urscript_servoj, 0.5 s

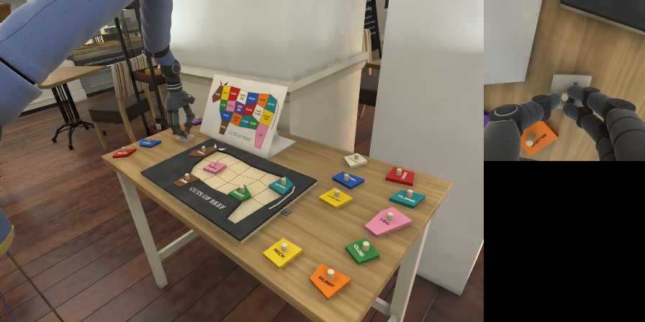R joints -43 135 14 102 -47 23 -8, 726 -548 35, 0 0 -100, -79 61 0, 6, tips 0 -17 176, 15 14 178, -15 9 178. Torso joints 564. Base. Camera -459 -751 529, 87 -2 -49, -8 -99 -10
servoj([-0.7418, 2.3587, 0.2420, 1.7818, -0.8182, 0.4030, -0.1433])
rq_move(245)
set_thumb([0.000, -0.017, 0.176])
set_index([0.015, 0.014, 0.178])
set_middle([-0.015, 0.009, 0.178])
set_torso([0.564])
set_base([0.000, 0.000, 0.0000])

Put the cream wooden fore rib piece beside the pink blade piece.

servoj([-0.7213, 2.3605, 0.2382, 1.7840, -0.8284, 0.4162, -0.1465])
rq_move(254)
set_thumb([0.000, -0.013, 0.176])
set_index([0.015, 0.010, 0.177])
set_middle([-0.015, 0.010, 0.177])
set_base([0.000, 0.000, -0.0001])
